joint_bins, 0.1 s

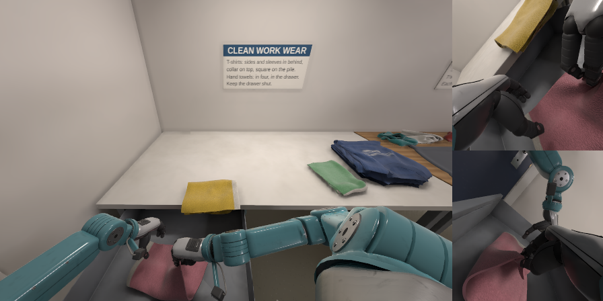R joints 19 49 -48 130 1 -45 44, 433 -128 768, 31 18 -93, 81 46 36, 0, tips 12 41 123, 22 51 126, 5 47 122. L joints 82 1 -92 63 71 -47 5, 552 -92 757, -4 8 -100, -51 86 9, 60, tips 15 -9 124, 21 -84 126, 4 -84 125. Torso joints 229. Base. Head -45 30. Camera 165 -64 1308, 61 -61 -50, -71 -71 0

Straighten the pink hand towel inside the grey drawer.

121 125 131 128 116 134 131 0 128 128 128 128 128 128 128 128 128 126 123 130 119 135 128 112 159 128 128 128 128 128 128 128 128 128 128 128 128 128 128 128
